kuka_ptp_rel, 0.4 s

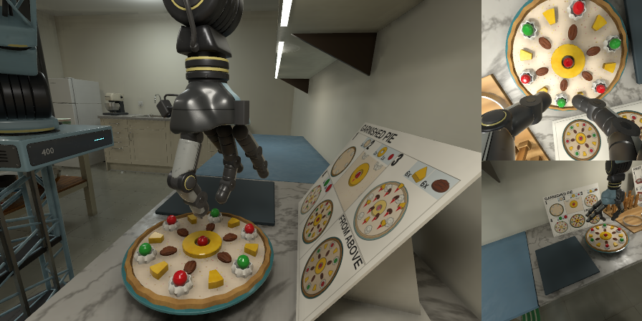R joints 40 32 19 103 -11 47 -76, 657 -278 157, 2 2 -100, 50 86 3, 28, tips 0 -27 176, 30 124 157, 0 25 178, -30 124 157. Torso joints 521. Camera 714 -603 305, -4 97 -25, 100 5 3

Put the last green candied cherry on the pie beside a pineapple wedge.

PTP_REL {A1 2.05, A2 -7.27, A3 1.28, A4 7.85, A5 2.11, A6 -0.83, A7 -1.17}
GRIP(28.2)
